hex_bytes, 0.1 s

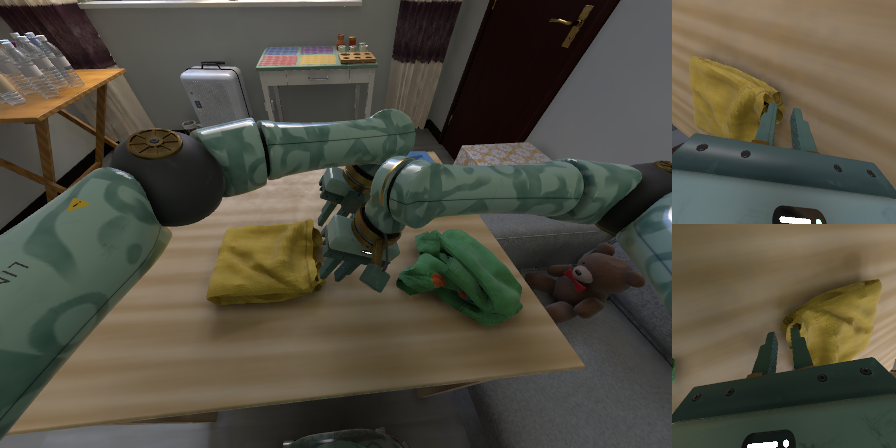R -7 365 201, -46 89 -5, -88 -46 -8, 20. L -16 365 327, -46 89 -3, 88 46 10, 20. Base. Head -6 49. Camera 410, 0 75 66, 100 0 0

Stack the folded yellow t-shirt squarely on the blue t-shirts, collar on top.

8017F87BC8CD7FD7FED238048077C372B8027FBD04800800800800800
